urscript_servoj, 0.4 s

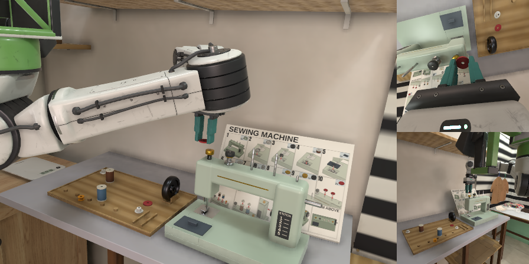R joints 53 105 -84 107 106 -91 48, 847 -52 276, 0 0 -100, -12 99 0, 29. Torso joints 422. Base. Camera 126 -556 540, 78 57 -27, 60 -79 6
servoj([0.9253, 1.8310, -1.4663, 1.8632, 1.8521, -1.5913, 0.8322])
rq_move(177)
set_torso([0.422])
set_base([0.000, 0.000, 0.0000])

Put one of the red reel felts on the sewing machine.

servoj([1.0129, 1.8526, -1.4245, 1.6848, 1.8682, -1.6779, 0.5826])
rq_move(198)
set_torso([0.423])
set_base([0.000, 0.000, -0.0001])
